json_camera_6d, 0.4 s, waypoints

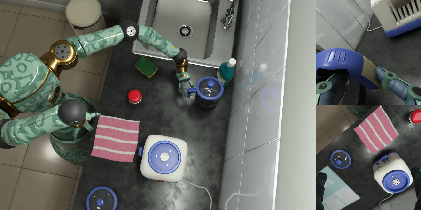R -217 64 923, -1 27 96, 69 -69 21, 83, tips 0 -50 96, 0 49 97. L 128 -47 1302, 19 98 -8, -81 20 56, 13, tips 0 11 94, 0 -13 96. Camera 1343, 1 -27 -96
{"right": {"position": [-0.217, 0.064, 0.923], "rotation": [-0.725, -0.666, 0.177, 0.689, -0.695, 0.206], "gripper": 0.083, "thumb": [0.000, -0.050, 0.096], "index": [0.000, 0.049, 0.097]}, "left": {"position": [0.128, -0.047, 1.302], "rotation": [-0.563, 0.042, -0.826, -0.806, 0.196, 0.559], "gripper": 0.013, "thumb": [0.000, 0.011, 0.094], "index": [0.000, -0.013, 0.096]}}

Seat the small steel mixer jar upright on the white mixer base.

{"right": {"position": [-0.218, 0.064, 0.923], "rotation": [-0.725, -0.666, 0.177, 0.689, -0.695, 0.206], "gripper": 0.083, "thumb": [0.000, -0.049, 0.096], "index": [0.000, 0.049, 0.097]}, "left": {"position": [0.127, -0.047, 1.294], "rotation": [-0.576, 0.042, -0.817, -0.798, 0.190, 0.572], "gripper": 0.000, "thumb": [0.000, -0.016, 0.075], "index": [0.000, 0.026, 0.057]}}
